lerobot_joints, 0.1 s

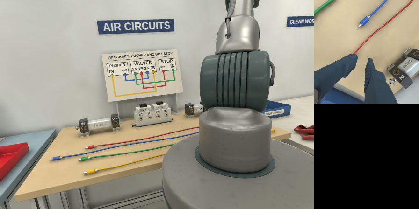R joints 30 45 91 23 42 -1, 606 -256 949, 19 19 -96, 69 68 27, 24. Torso joints 247. Base. Camera -332 178 1230, 97 -3 -24, -5 -100 -8
{"j1.pos": 29.9, "j2.pos": 45.1, "j3.pos": 90.7, "j4.pos": 22.8, "j5.pos": 42.0, "j6.pos": -1.2, "grip.pos": 27, "t1.pos": 247.3, "forward.pos": 0.0, "left.pos": 0.0, "turn_left.pos": 0.0}

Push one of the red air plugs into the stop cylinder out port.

{"j1.pos": 33.4, "j2.pos": 45.1, "j3.pos": 92.4, "j4.pos": 26.6, "j5.pos": 37.3, "j6.pos": 5.4, "grip.pos": 27, "t1.pos": 247.3, "forward.pos": 0.1, "left.pos": 0.0, "turn_left.pos": 0.0}
